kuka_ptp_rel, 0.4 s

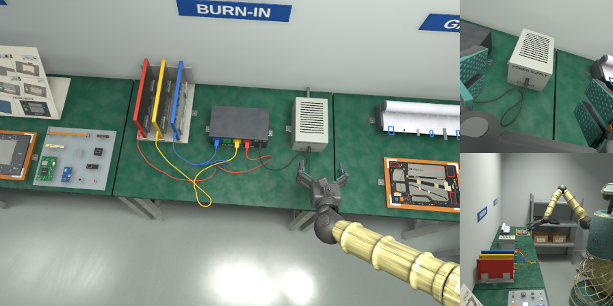R joints 170 44 -16 130 19 46 131, 678 -570 215, 80 -41 -44, -45 -89 0, 112. Torso joints 553. Base. Camera 468 -171 1306, 31 -13 -94, -39 -92 0

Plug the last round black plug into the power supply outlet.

PTP_REL {A1 -0.09, A2 -8.49, A3 -2.90, A4 -0.75, A5 3.75, A6 -9.48, A7 4.73}
